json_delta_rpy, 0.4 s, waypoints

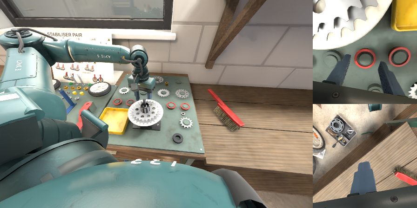R 361 -268 194, 0 0 -100, 0 100 0, 0. L 381 306 40, 0 0 -100, -20 98 1, 54. Base. Head 33 45. Camera 97 45 391, 59 39 -71, 55 -84 0

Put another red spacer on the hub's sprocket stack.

{"left": {"position": {"x": 0.2, "y": 0.1, "z": -16.1}}, "head": {"pan": -0.1, "tilt": 0.0}}
